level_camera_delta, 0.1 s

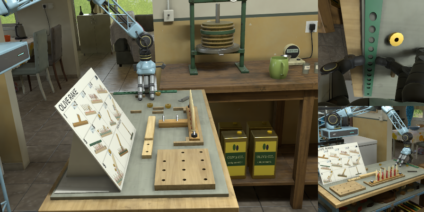R -87 549 1729, 0 100 0, -3 0 -100, 24, tips 0 -26 158, 30 120 161, 0 21 159, -30 120 161. Base. Camera 565, -2 34 94, 100 5 0

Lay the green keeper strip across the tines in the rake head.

R499497501501500500484t500503499i500492506m500497499r500492506
